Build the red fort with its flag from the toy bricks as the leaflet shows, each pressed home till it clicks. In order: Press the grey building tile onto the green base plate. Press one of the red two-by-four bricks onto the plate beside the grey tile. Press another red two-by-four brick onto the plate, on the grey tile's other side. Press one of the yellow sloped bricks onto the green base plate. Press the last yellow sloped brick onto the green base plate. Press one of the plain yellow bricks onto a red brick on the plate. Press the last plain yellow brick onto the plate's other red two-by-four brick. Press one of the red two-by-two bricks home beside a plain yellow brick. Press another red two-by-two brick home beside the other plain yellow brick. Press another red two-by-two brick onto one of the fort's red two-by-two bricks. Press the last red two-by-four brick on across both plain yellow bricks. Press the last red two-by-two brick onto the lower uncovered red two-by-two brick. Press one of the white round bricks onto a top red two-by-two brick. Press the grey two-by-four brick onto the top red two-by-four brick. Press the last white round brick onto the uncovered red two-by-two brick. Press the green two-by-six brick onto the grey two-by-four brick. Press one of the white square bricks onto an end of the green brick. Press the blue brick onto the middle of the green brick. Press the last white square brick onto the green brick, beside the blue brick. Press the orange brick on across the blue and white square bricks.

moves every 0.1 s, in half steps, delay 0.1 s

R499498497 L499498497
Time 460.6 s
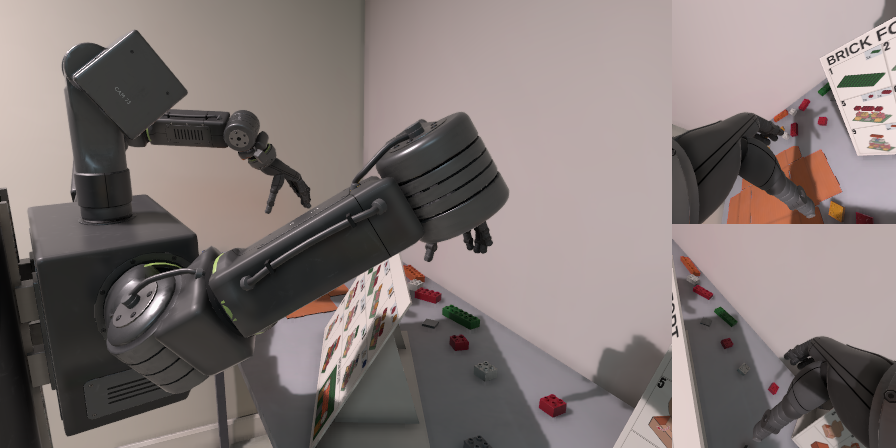C516 R547571454500600500585500552081t513490603i518589604m503590605r489590602l476588586e521523365 L472571537500600500415500448080t513510603i518411604m503410605r489410602l476412586e376527523

E510499
E534497
E567494
E599491
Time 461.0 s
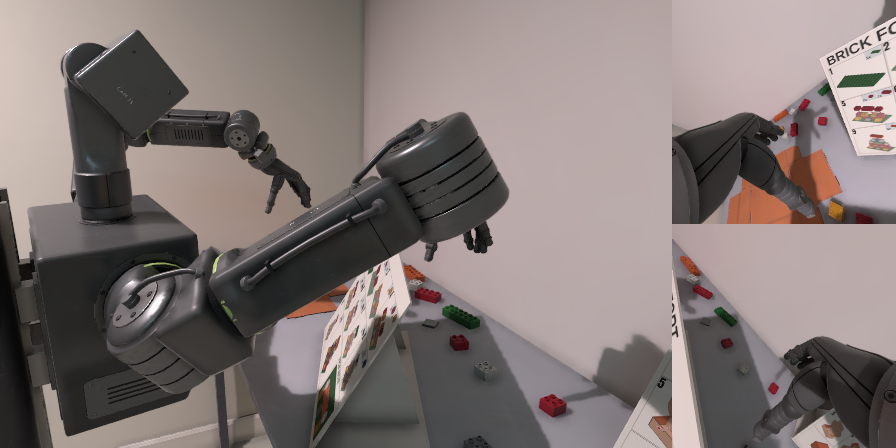C516 R547570454500600499585500552081t513490603i518589604m503590605r489590602l476588586e521523365 L472571537500600500415500448080t513510603i518411604m503410605r489410602l476412586e376527523

E620489
E625489
E612490
E583493
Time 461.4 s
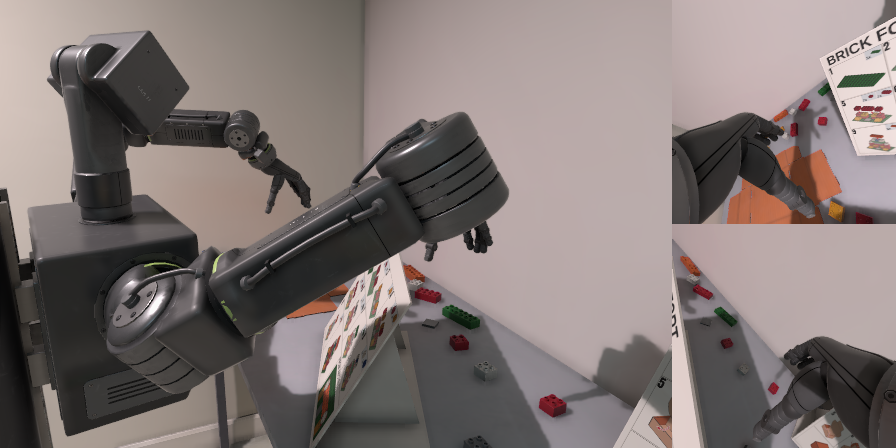C516 R547570454500600499585500552081t513490603i518589604m503590605r489590602l476588586e521523365 L472571537500600500415500448080t513510603i518411604m503410605r489410602l476412586e376527523

hold
hold
hold
hold
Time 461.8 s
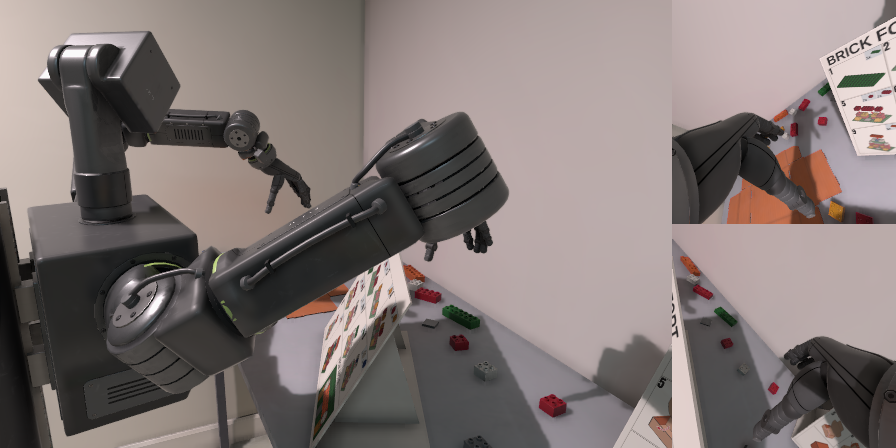C516 R547570454500600499585500552081t513490603i518589604m503590605r489590602l476588586e521523365 L472571537500600500415500448080t513510603i518411604m503410605r489410602l476412586e376527523

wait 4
Li499500500m500511500r500504501
Li497500500m500533492r500524499l501513505
Li496500500m501548473r501551481l504539502
Li496500500m502541461r502551460l506554482
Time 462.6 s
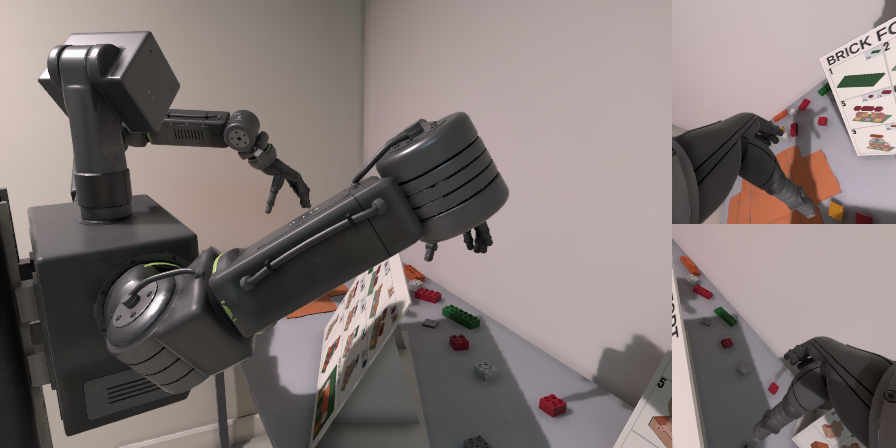C516 R547570454500600499585500552081t513490603i518589604m503590605r489590602l476588586e521523365 L472571537500600500415500448080t513510603i517411604m503423605r489416603l477414587e376527523

Lm502522465r502531456l505542462
Lr502509470l503518463
Lm500501493r500500488
Ll500499495
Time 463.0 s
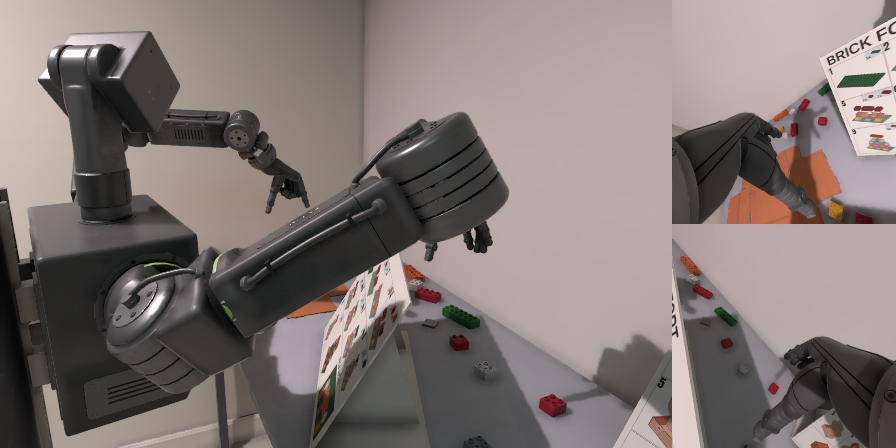C516 R547570454500600499585500552081t513490603i518589604m503590605r489590602l476588586e521523365 L472571537500600500415500448060t513511603i513412604m505463564r491466559l482469557e376527523

R499496498 L498496499l500500498
R499484498e501486502 L498484499r500500499e502484499
R499468496e501468502 L499466496e502466499
R497450497e501454502 L499448496e502450499
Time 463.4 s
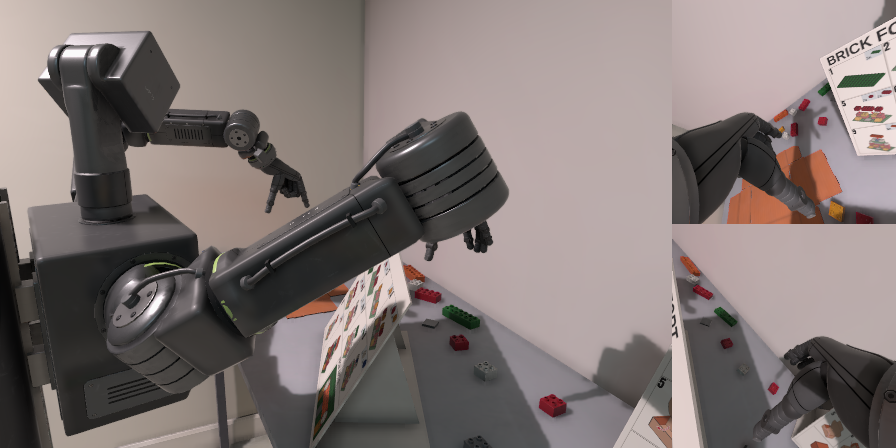C516 R547570454500600499585500552081t513490603i518589604m503590605r489590602l476588586e521523365 L472571537500600500415500448060t513511603i513412604m505464563r491466556l482467551e376527523

R497442497e501448502 L499440496e502444499
R499442496e501448502 L499442496e502444499
R499454498e502452501 L499454498e502450501
L499472498
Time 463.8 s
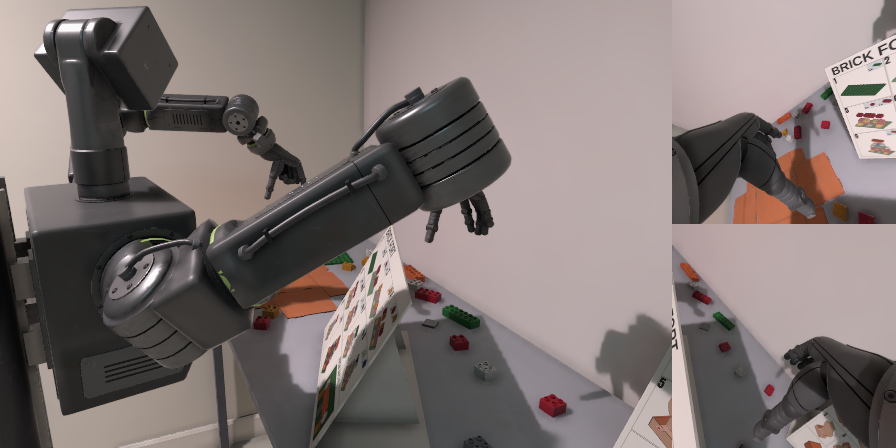C516 R547561454500600500585500552081t513490603i518589604m503590605r489590602l476588586e521514365 L472562537500600500415500448060t513511603i513412604m505464563r492466555l482467551e376519523

hold
hold
hold
hold
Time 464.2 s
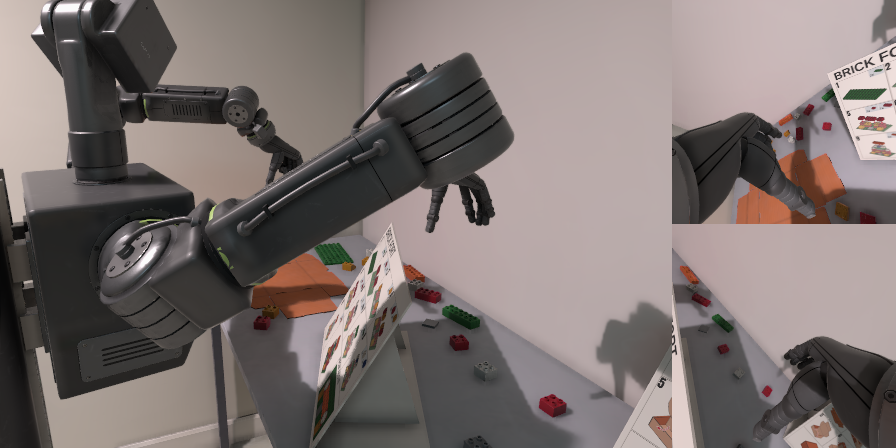C516 R547558454500600499585500552081t513490603i518589604m503590605r489590602l476588586e522511366 L472559537500600500415500448060t513511603i513412604m505464563r492466555l482467551e376515523

B501505496
B503514488
R498498501 B506523480
B508531473
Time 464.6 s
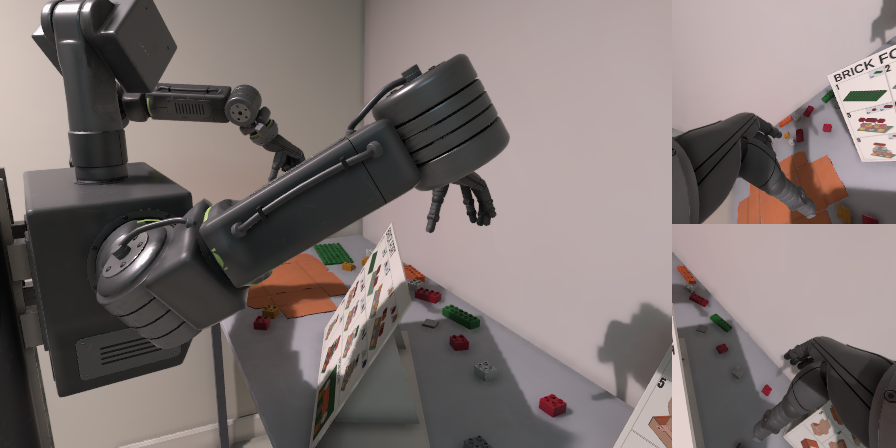C516 R547558453500600500587500550081t513490603i518589604m503590605r489590602l476588586e520511366 L474558538500600500413500450060t513511603i513412604m505464563r492466555l482467551e377515526

B510539467
B512546461
B514552455
B516556451
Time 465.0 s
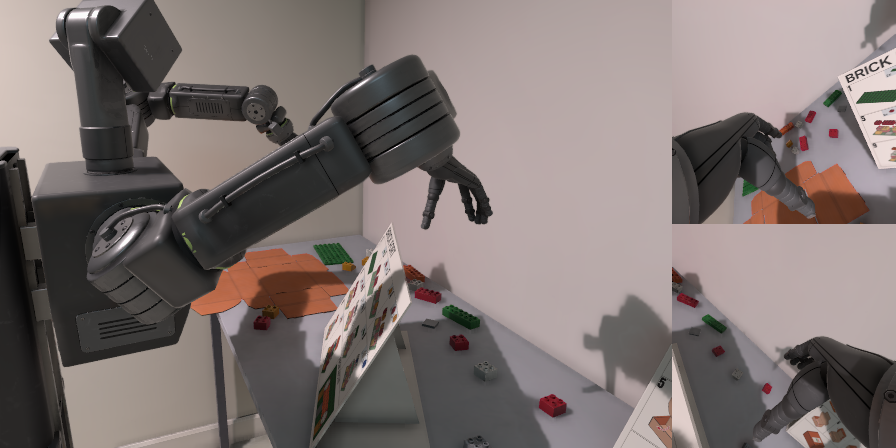C516 R546558458500600500591500541081t513490603i518589604m503590605r489590602l476588586e511511372 L483559549500600500409500459060t513511603i513412604m505464563r492466555l482467551e385515545

L498500501 B517560448
B517563445
B518564444
B518564444
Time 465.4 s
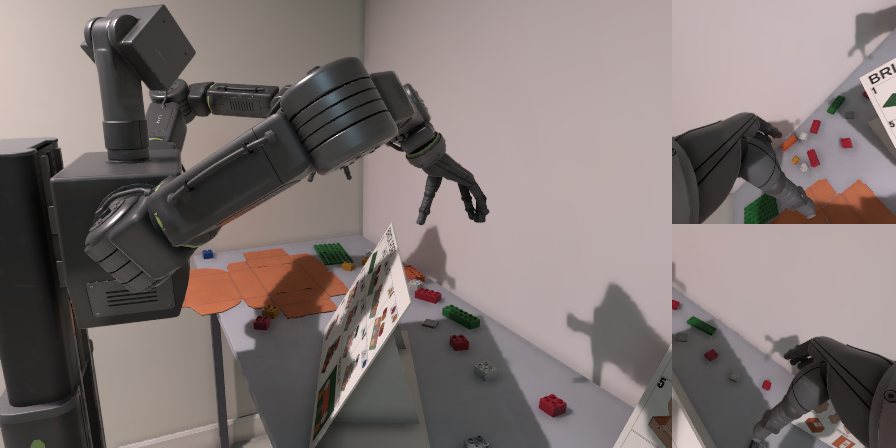C516 R546558462500600500597500525081t513490603i518589604m503590605r489590602l476588586e498511383 L498559563500600500403500475060t513511603i513412604m505464563r492466555l482467551e400515573

B518562446
B516560448
B515556451
B514551455
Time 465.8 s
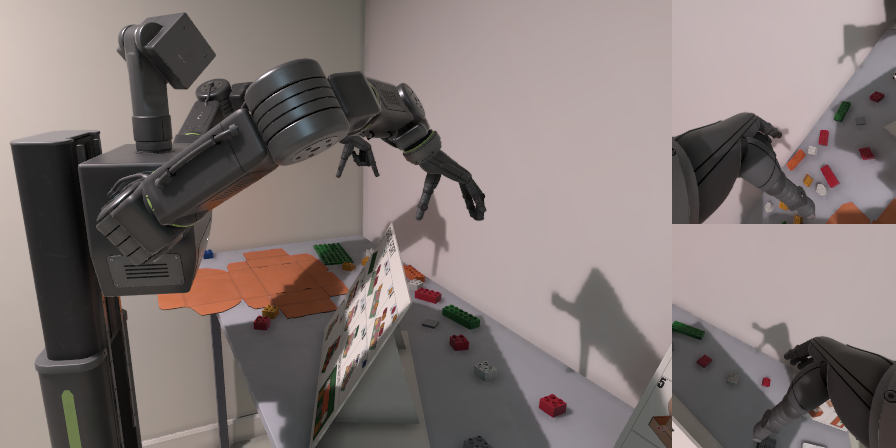C516 R547558467500600499600500510081t513490603i518589604m503590605r489590602l476588586e487511397 L516559574500600500400500490060t513511603i513412604m505464563r492466555l482467551e421515600

B512545461
B510538468
B508530474
B506521481
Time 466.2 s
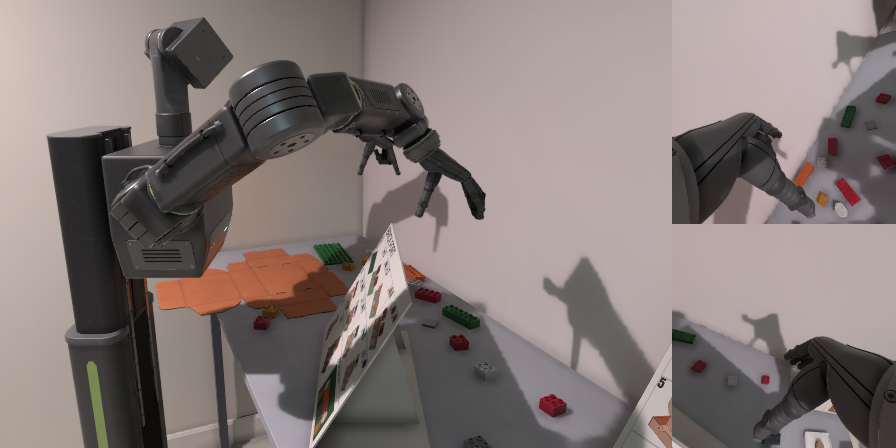C516 R548558471500600499600500499081t513490603i518589604m503590605r489590602l476588586e480511408 L529559580500600500400500501060t513511603i513412604m505464563r492466555l482467551e439514618

B503513489
hold
hold
hold
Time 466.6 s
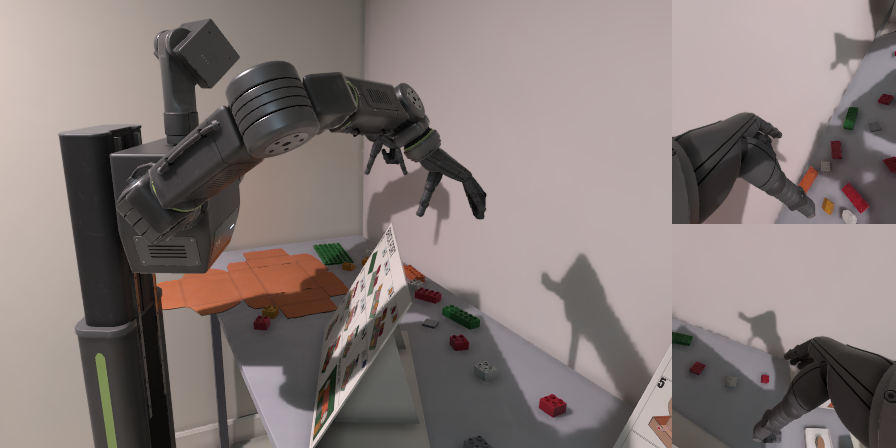C516 R549558471500600500600500496081t513490603i518589604m503590605r489590602l476588586e478511411 L533559581500600500400500504060t513511603i513412604m505464563r492466555l482467551e445514623

hold
hold
hold
hold
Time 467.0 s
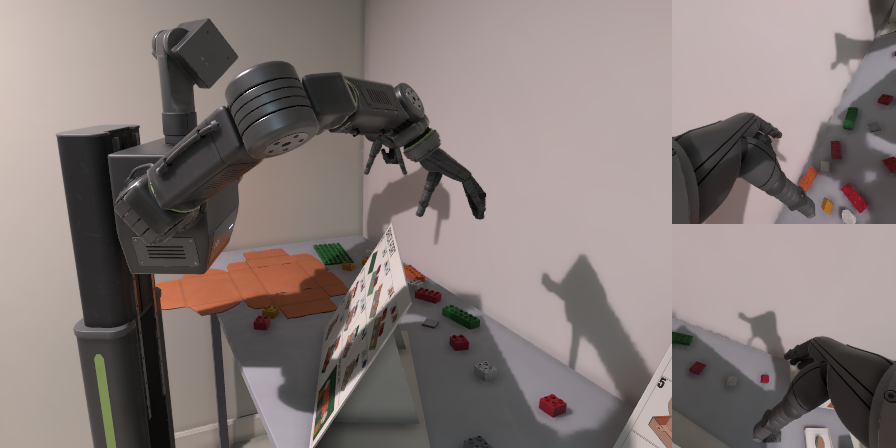C516 R549558471500600500600500496081t513490603i518589604m503590605r489590602l476588586e478511412 L533559581500600500400500504060t513511603i513412604m505464563r492466555l482467551e445515623

hold
L486522507t500499500i500501500
L474550518t500494501i500507500
L461586530t500490499i500512493
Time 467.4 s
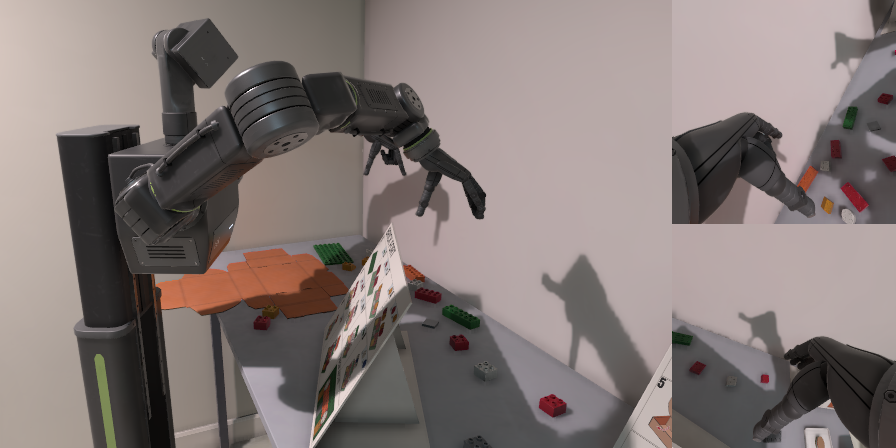C516 R549558471500600500600500496081t513490603i518589604m503590605r489590602l476588586e478511412 L532560582500600500400500504058t513510603i513414605m505464563r492466555l482467551e445515624

L455610538t500487495i500511491
L457626532500502500500t500487488i500511487e469628542
L465634520500504500500t500489488i500503494e472592526
L480638502502506501500t500495492i500504495
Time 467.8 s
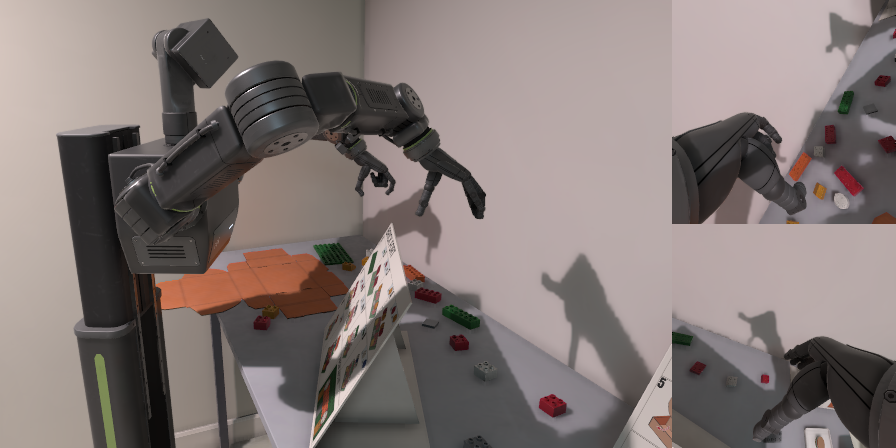C516 R549558471500600500600500496081t513490603i518589604m503590605r489590602l476588586e478511412 L525578588500600499400500504035t513494597i513429595m505464563r492466555l482467551e440533631

L495638485502508501500t500497496i500502498
L514632462502510501500t500495500i501507498m500500499r500500499l501500499e539678497
L532620441500512500500t500501500i500501499m501500500r501500500e556722474
L546604418500512500500t500496499i501505498m500500499r500500499
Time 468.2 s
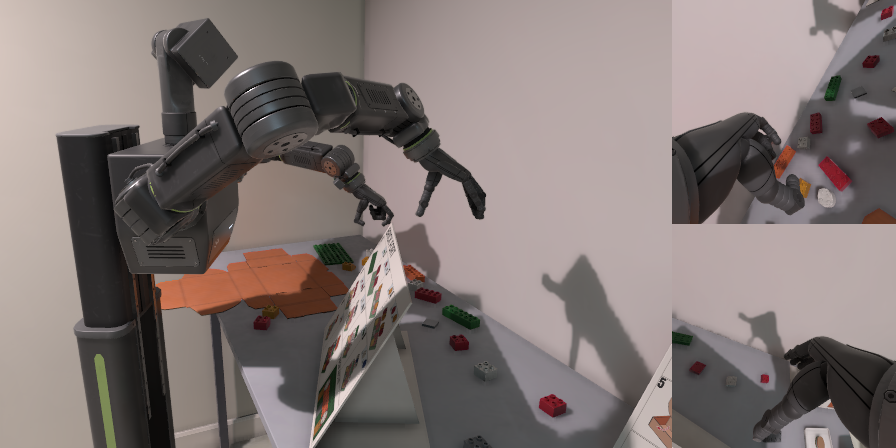C516 R549558471500600500600500496081t513490603i518589604m503590605r489590602l476588586e478511412 L526600585500600500400500509027t513489591i513434592m505463562r492466555l482467550e441549633

L556588401501514498500t500501499i500498500m500500501r500500501
L562572384501518498500m499500500e593638419
L563562377501520498500i499497501e599590421
L564554376501522498500e597566420
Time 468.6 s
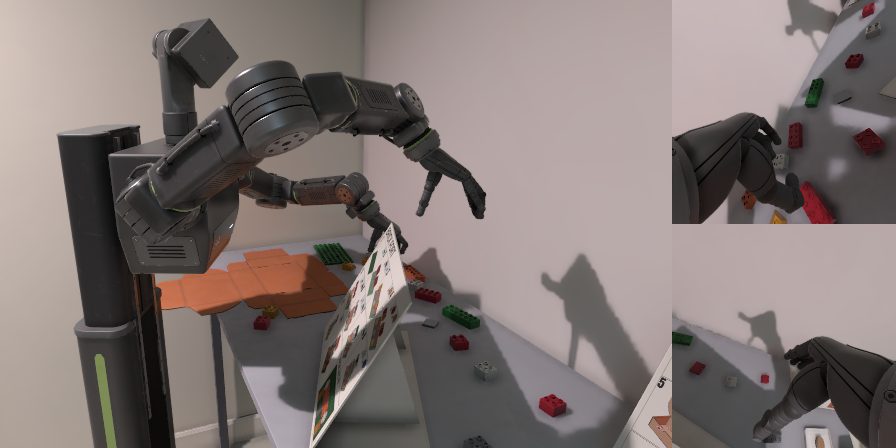C516 R549558471500600499600500496081t513490603i518589604m503590605r489590602l476588586e478511412 L535615570499600499402500517027t513489591i513433591m505464563r492466556l483467550e452581624

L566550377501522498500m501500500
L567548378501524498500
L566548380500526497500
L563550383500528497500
